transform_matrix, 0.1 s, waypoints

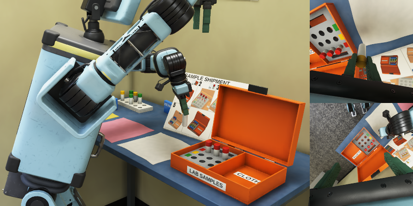R 429 -45 534, 0 0 -100, 0 100 0, 110. L 430 128 185, 25 2 -97, -1 100 1, 24. Base. Camera 93 -1263 636, 15 95 -28, 99 -15 2
right matrix: -1.000 0.001 0.000 0.429 0.001 1.000 0.001 -0.045 0.000 0.001 -1.000 0.534; gripper: 0.110
left matrix: -0.967 -0.006 0.254 0.430 -0.002 1.000 0.016 0.128 -0.254 0.015 -0.967 0.185; gripper: 0.024
base: 0.000 0.000 0.000

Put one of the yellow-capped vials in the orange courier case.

right matrix: -1.000 0.001 0.001 0.430 0.001 1.000 0.002 -0.045 -0.001 0.002 -1.000 0.534
left matrix: -0.966 0.046 0.253 0.452 0.046 0.999 -0.006 0.083 -0.253 0.006 -0.967 0.185; gripper: 0.014
